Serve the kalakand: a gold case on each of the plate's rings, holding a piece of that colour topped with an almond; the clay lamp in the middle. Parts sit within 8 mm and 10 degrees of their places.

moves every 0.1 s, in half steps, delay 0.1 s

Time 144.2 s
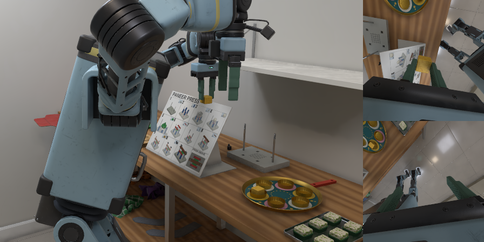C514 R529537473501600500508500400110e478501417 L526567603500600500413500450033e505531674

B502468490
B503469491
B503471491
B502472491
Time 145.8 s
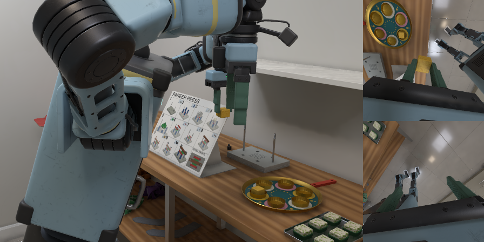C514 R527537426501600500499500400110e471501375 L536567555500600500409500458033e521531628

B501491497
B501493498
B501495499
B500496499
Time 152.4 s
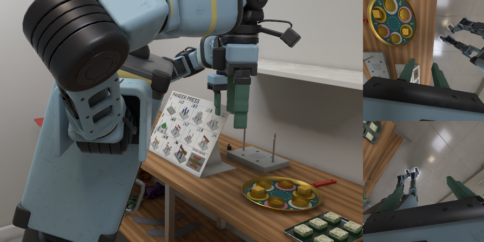C514 R526537422501600500498500400110e471501371 L535569567501600500407501463042e508536636

L474480496499502502500
L490492499
hold
hold
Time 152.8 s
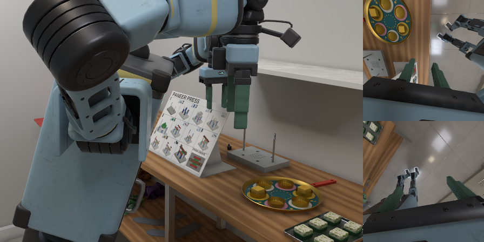C514 R527537422501600500499500400110e471501371 L531566566500600500407500464042e507534636

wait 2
B500502500
B500504501
B499505502
B499506502
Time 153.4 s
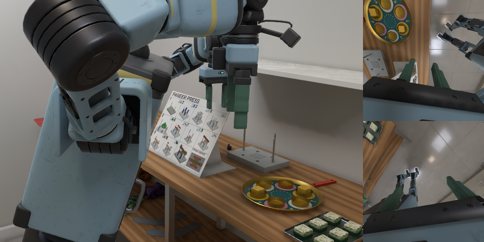C514 R527537423501600500499500400110e471501372 L531566568500600500407500463042e507534638

L500500500 B499508502
B499510503
B499512504
B499513504
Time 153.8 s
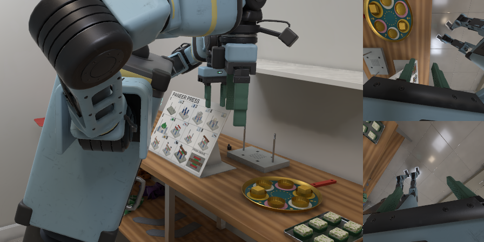C514 R527537428501600500500500400110e472501377 L530566573500600500407500463042e505534642

L500500500 B499515504
B499516505
B499518506
B498519506
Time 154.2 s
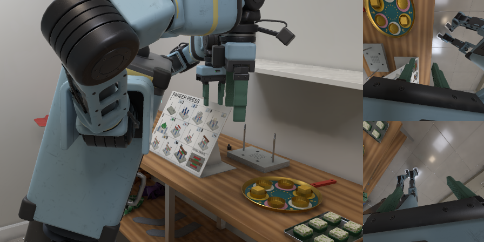C514 R528537435501600500501500400110e473501384 L529566580500600500408500461042e503534650

B498521506
B498522506
B498523507
B498525508
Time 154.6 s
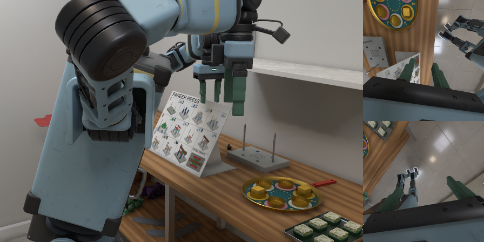C514 R528537446501600500503500400110e475501394 L526566590500600500408500460042e499534661

B498526508
B497527508
B497529509
B497530509
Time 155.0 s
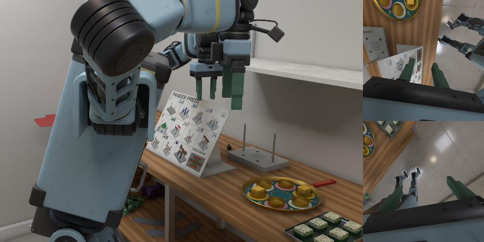C514 R529538460501600500505500400110e476501407 L523566604500600500410500457042e494534674

B497531509
B497532510
B497533510
B497533510
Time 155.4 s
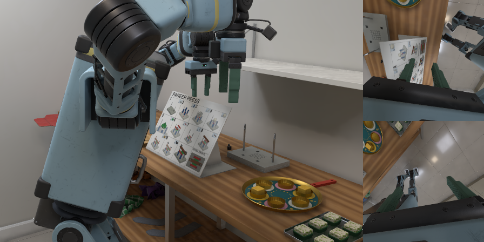C514 R529537476501600500508500400110e478501422 L519566620500600500411500455042e488534689

B497534510
B497536511
B497537511
B497537511
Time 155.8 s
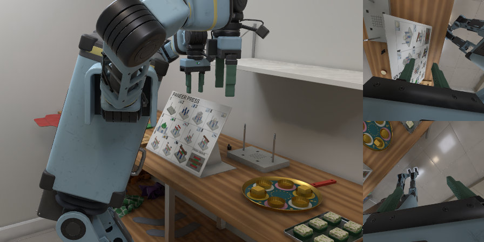C514 R528537496501600500512500401110e479501438 L513566640500600500413500451042e480534706

B496537512
B496538512
B496539512
B496539511
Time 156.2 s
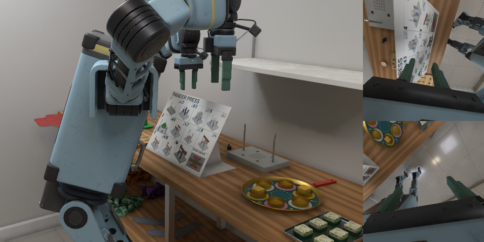C514 R527537513501600500515500401110e480501456 L507566656500600500414500449042e471534724

B496540512
B497540512
B497540512
B496540512
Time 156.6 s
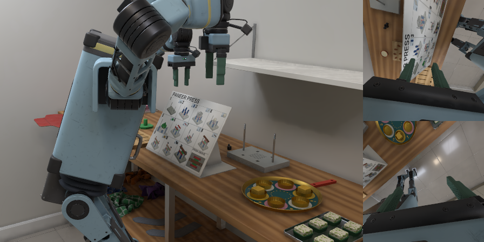C514 R525537533501600500519500402110e480501475 L500566676500600500416500446042e462534742

B496540512
B496541513
B496540512
B496541512
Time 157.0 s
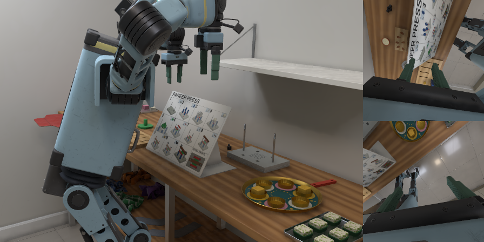C514 R521537557501600500523500403110e480501494 L491566698500600500419500442042e451534760

B496540512
B496540512
B496540512
B497539512
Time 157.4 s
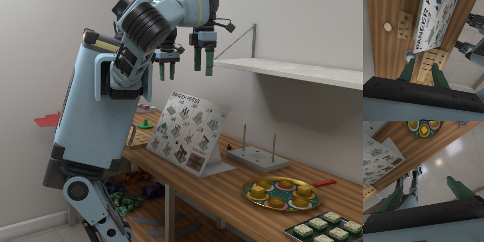C514 R518537574501600500526500403110e478501513 L483566715500600500420500439042e440534777

B497538512
B496538512
B496538511
B497537511
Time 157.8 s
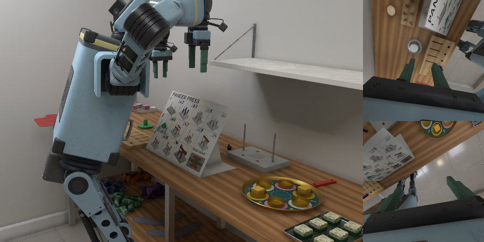C514 R514538596501600500530500405110e476501530 L473566735500600500423500436042e428534794

B497536511
B497535511
B497534510
B497533510
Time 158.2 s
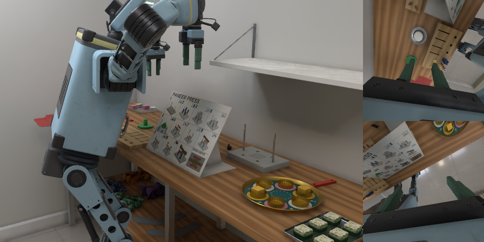C514 R510537612501600500533500406110e474501547 L465566749500600500425500434042e417534808

B497532510
B497532510
B497531509
B497529509
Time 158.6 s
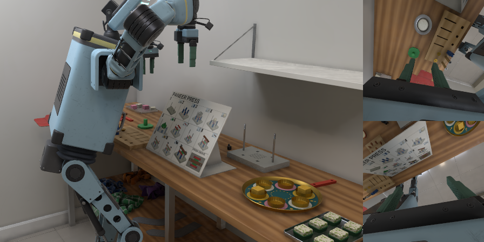C514 R505537629501600500536500407110e472501561 L455566765500600500427500432042e407534821

B497528508
B498527508
B498526508
B498524508
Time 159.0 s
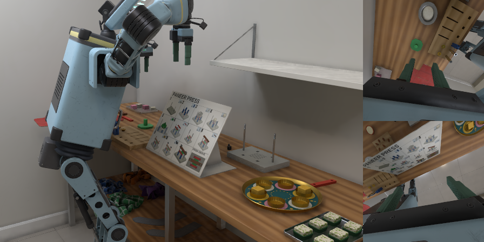C514 R500537643501600500538500408110e469501574 L447566777500600500429500430042e398534832

B498523507
B498521506
B498520506
B498518506
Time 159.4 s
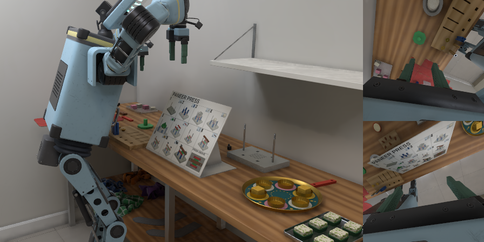C514 R497537652501600500540500408110e467501584 L442566786500600500430500428042e390534840

B498517505
B499516504
B499514504
B499512504
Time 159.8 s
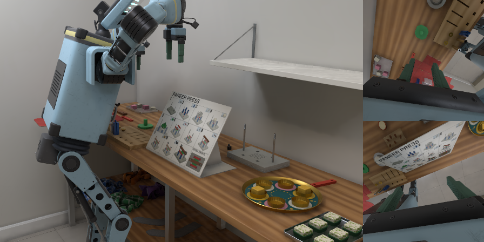C514 R494537660501600500541500409110e465501591 L437566793500600500431500427042e385534846

B499511503
B499509503
B499507503
B500506502
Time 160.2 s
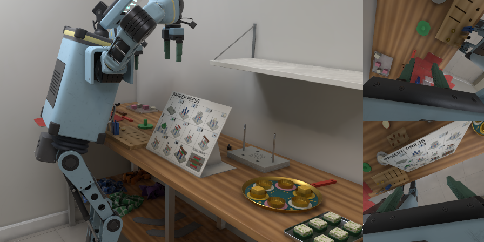C514 R492537665501600500542500409110e464501595 L433566797500600500432500427042e381534850

B500505501
hold
hold
hold
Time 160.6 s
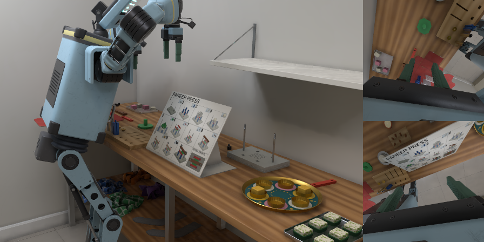C514 R492537667501600500543500410110e464501596 L432566799500600500432500426042e381534851

hold
hold
hold
L508508513500500500503
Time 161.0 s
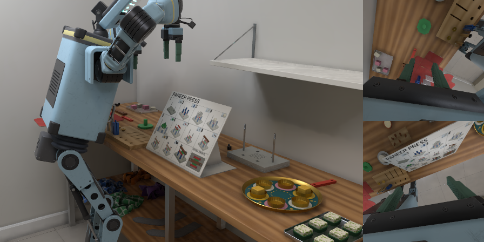C514 R492537667501600500543500410110e464501596 L433566798500600500432500426042e381534851

L518516529500502500500
L533530555500504500500
L547544576500506500500
L553554590498506499500
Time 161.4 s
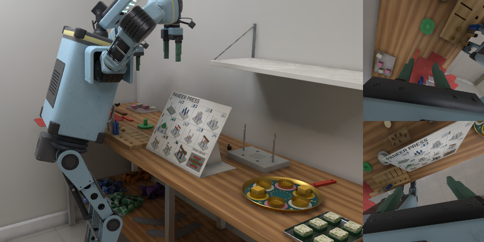C514 R492537666501600500543500410110e464501596 L439573810500600500430500428045e378539852

L552556599500508500500
L549560604500508500500
L542562604501508498500e491518501
L531562607501508498500e489514501
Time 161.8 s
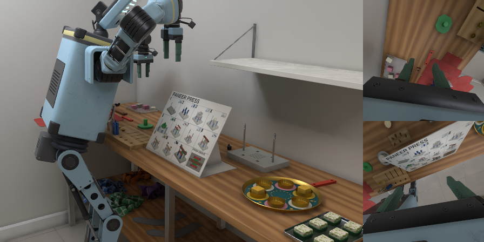C514 R492537666501600500543500410110e464501596 L449586832499600499426499433045e376545852

L520564609501508498500
L505568611501508498500
L491568608501508498500
L475564603501508498500
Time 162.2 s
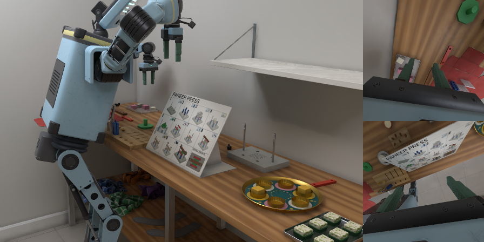C514 R492537666501600500543500410110e464501596 L451599853499600499423499437045e373549852

L461564603503508499500
L449564599503508499500
L441562592501506498500
L434560588501506498500
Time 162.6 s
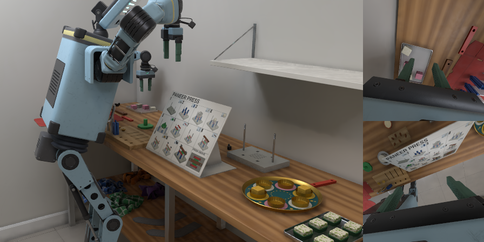C514 R492537666501600500543500410110e464501596 L439615878500600499419499442045e367553852

L429560584501506498500e473504498
L432562575500506500500
L439562567500506500500
L459554544
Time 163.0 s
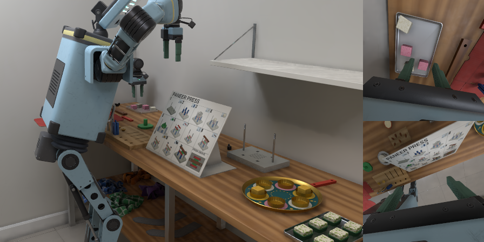C514 R492537666501600500543500410110e464501596 L425627893500600499416499445045e363555851

L480538523503502499500
L496520507
hold
hold
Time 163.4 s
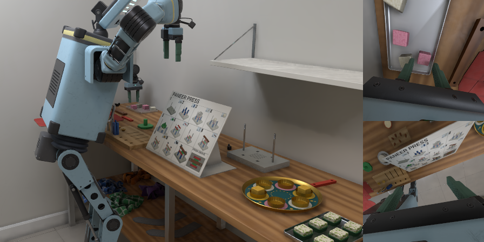C514 R492537666501600500543500410110e464501596 L421634898500600500415500447045e363556851

hold
L499510497
L497520495500502500500
L499526497
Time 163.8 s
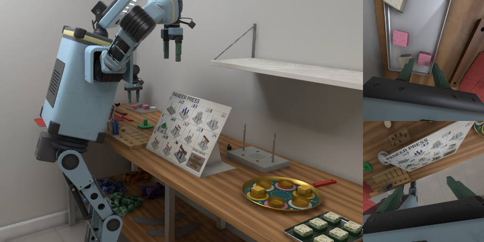C514 R492537666501600500543500410110e464501596 L421635897500600500415500447045e363557851

L500526500
L500520500
L500512500
L500508500
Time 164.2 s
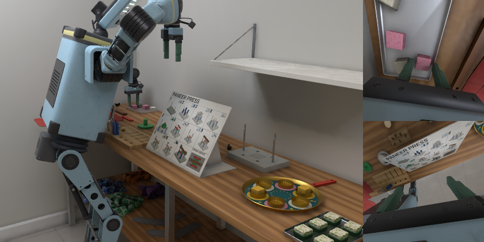C514 R492537666501600500543500410110e464501596 L421640897500600500415500447045e364558851

L500506500500500500497
L500502500500500500496
hold
L500500500500500500497
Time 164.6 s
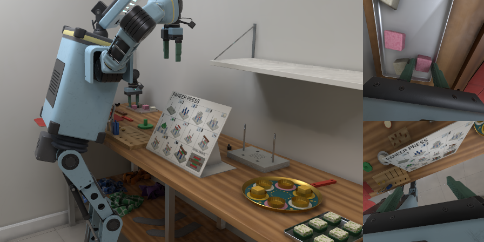C514 R492537666501600500543500410110e464501596 L421641897500600500415500447041e365559851

hold
L500500500500500500497
hold
L500500500500500500497
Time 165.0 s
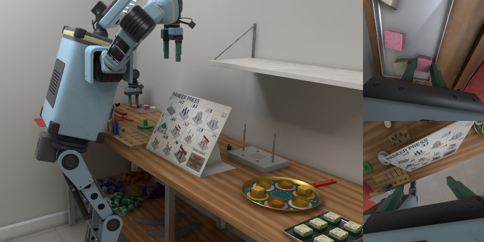C514 R492537666501600500543500410110e464501596 L421641897500600500415500447035e365559851

hold
hold
L500496500
L500484500
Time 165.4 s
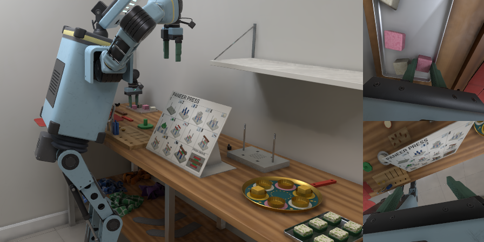C514 R492537666501600500543500410110e464501596 L421641897500600500415500447033e365559851

L503466497
L512440483
L526420464499498502500
L544418441499496502500
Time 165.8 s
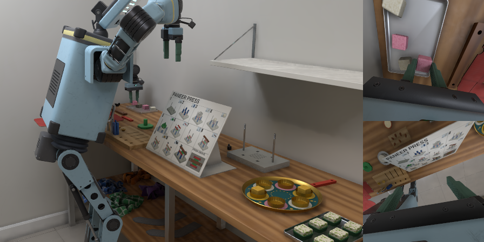C514 R492537667501600500543500410110e464501596 L424629893500600500415500447033e362555851

L556428423500496500500
L559434414500496500500e511482504
L558440409500494500500e520482504
L555442406500494500500
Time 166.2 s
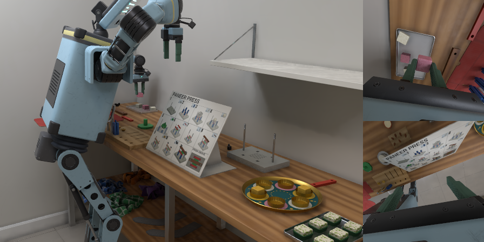C514 R492538666501600500543500410110e464501596 L437614875500600501417500444033e363551852

L554440404498494499500
L548442402497494501500
L541440398499496502500
L533440397500496500500
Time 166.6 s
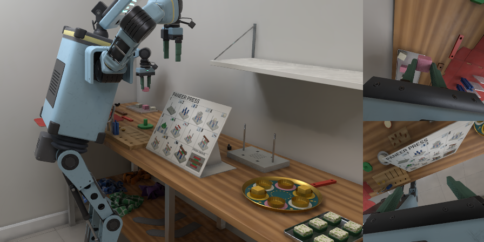C514 R492537667501600500543500410110e464501596 L448601853500600500420500440033e371549852

L525442397500494500500e538480500
L517442394498494499500e540476498
L513442395498494499500
L506442391499494502500
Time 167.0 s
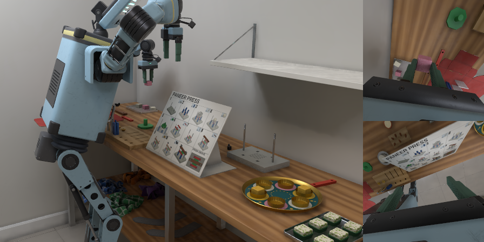C514 R492538666501600500543500410110e464501596 L452588829500600500423500437033e379545852

L501440391499494502500
L495444391500494500500
L490446394e555464486
L487446397498496499500e557458480
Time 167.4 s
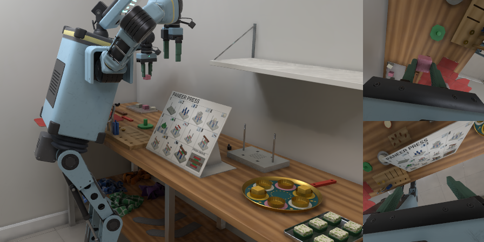C514 R492537666501600500543500410110e464501596 L452575805500600501425501434033e392539850

L488452406497494501500e558460477
L492464432
L494480458
L497490482
